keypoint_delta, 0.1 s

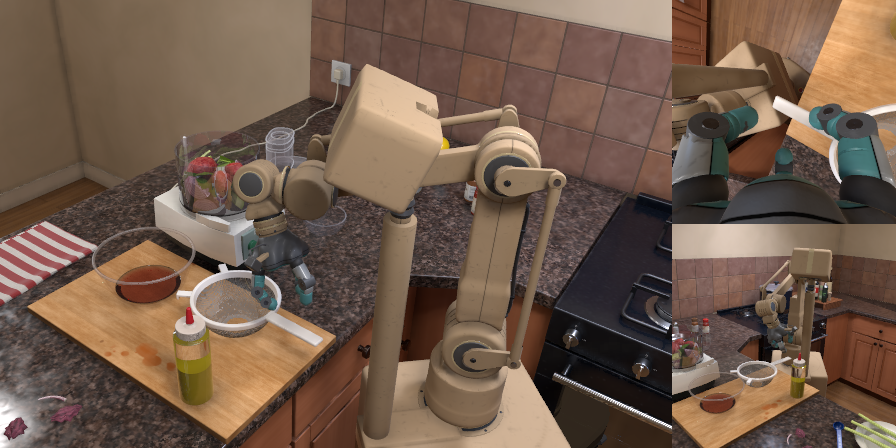R -48 749 946, 31 88 -35, -59 47 66, 60, tips 0 -41 120, 35 20 120, -35 20 120. Camera 1842, 2 53 85, 100 -5 0

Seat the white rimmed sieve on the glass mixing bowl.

R503509500496503504503498496t500505500i496498500m504498500
